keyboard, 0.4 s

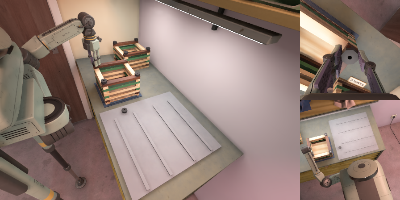R -319 483 826, 0 100 0, -89 0 45, 35. Base. Camera 674, 7 69 72, 100 -10 0

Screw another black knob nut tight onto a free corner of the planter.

> s1 e2 z8
